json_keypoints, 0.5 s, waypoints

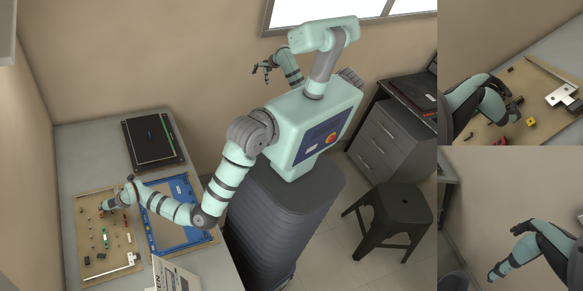R 467 -277 1061, 0 0 -100, 100 0 0, 81, tips 13 -10 103, 18 89 104, 3 90 105. L 305 610 842, 29 -8 -95, -26 -97 0, 6, tips 15 -26 91, 15 -53 92, 5 -36 62. Base. Camera -448 761 2005, 51 -45 -73, -59 -80 9
{"right": {"points": [467.0, -277.0, 1181.4, 416.5, -277.0, 1061.6, 517.1, -277.0, 1061.3], "thumb": [12.6, -10.3, 103.3], "index": [17.8, 89.0, 104.3], "middle": [3.4, 89.6, 105.3]}, "left": {"points": [270.9, 619.1, 956.3, 301.9, 597.0, 841.7, 308.7, 622.1, 841.7], "thumb": [14.6, -26.0, 90.7], "index": [15.2, -52.9, 92.2], "middle": [5.4, -36.3, 62.1]}, "base": [0.0, 0.0, 0.000]}

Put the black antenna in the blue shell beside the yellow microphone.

{"right": {"points": [467.5, -277.1, 1181.2, 417.0, -277.1, 1061.3, 517.6, -277.0, 1061.1]}, "left": {"points": [272.2, 617.7, 947.0, 304.0, 598.7, 832.4, 309.3, 618.2, 832.4], "thumb": [14.7, -30.5, 90.8], "index": [16.2, -43.2, 91.8], "middle": [5.5, -36.4, 62.2]}, "base": [0.0, 0.1, 0.000]}
